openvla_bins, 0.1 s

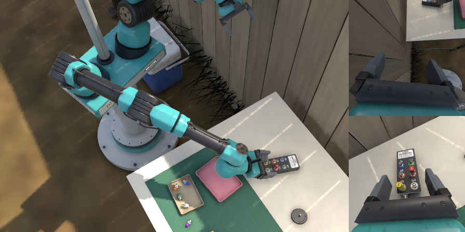R 372 190 1592, 91 4 42, 18 87 -46, 80. L 260 -358 1576, 55 75 38, -83 51 20, 94. Camera 1585, -10 -46 -88

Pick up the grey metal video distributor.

131 130 134 128 129 130 214 128 128 128 128 128 128 255
